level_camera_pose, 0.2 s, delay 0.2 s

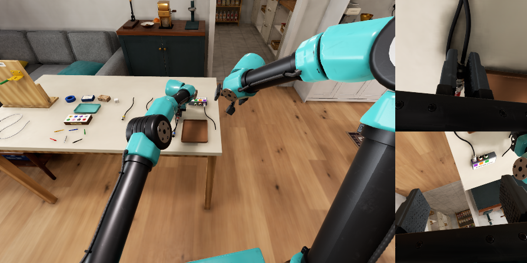R 128 423 613, -16 86 49, -98 -19 3, 94. L -110 659 800, 1 98 21, 100 0 -4, 14. Camera 703, 0 71 70, 100 0 0
R532606403484586549402481503094 L472665450501598521600500496014

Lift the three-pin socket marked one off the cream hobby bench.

R534609409490593536425469559094 L477656449503598519600498496000
